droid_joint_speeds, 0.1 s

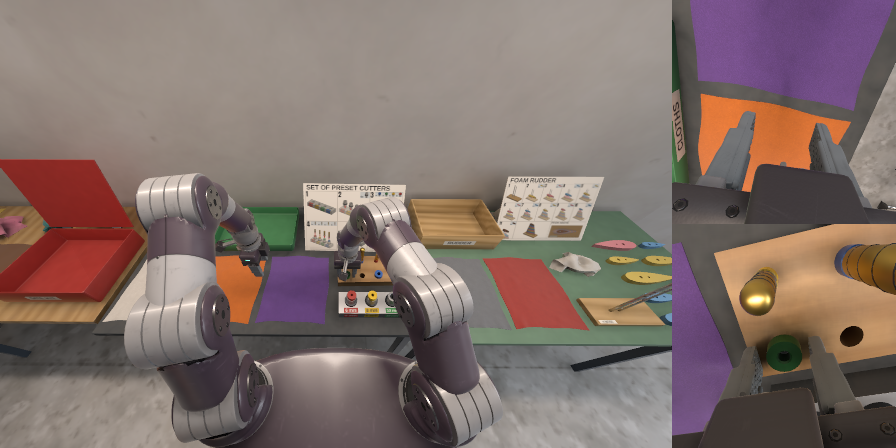R joints -20 47 27 81 -1 26 21, 465 -41 55, 1 0 -100, 0 -100 0, 45. L joints 11 23 27 99 1 31 -102, 431 258 168, 0 -1 -100, -100 1 0, 52. Torso joints 783. Base. Head 0 48. Camera 22 1 838, 67 0 -74, 0 -100 0

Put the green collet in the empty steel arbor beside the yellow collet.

[-0.02, 0.04, 0.01, -0.03, 0.00, -0.02, 0.02, 0.52, 0.00, 0.00, 0.00, 0.00, 0.00, 0.00, 0.00, 0.45, 0.000, 0.000, 0.000, 0.00, 0.00, 0.00]
